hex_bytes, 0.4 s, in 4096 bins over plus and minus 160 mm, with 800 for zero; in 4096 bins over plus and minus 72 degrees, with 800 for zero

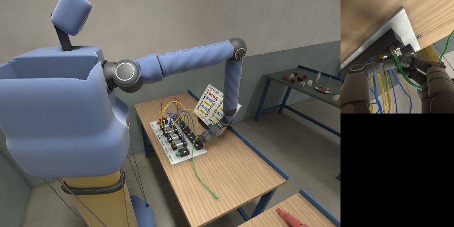R 198 910 954, -77 62 -14, -15 -40 -90, 4, tips 0 -15 159, 15 12 161, -15 10 161. Base. Camera 1847, -1 57 82, 100 2 0

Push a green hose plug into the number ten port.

81F80F8107C17E9837FFF800800800800800800800800800800800800
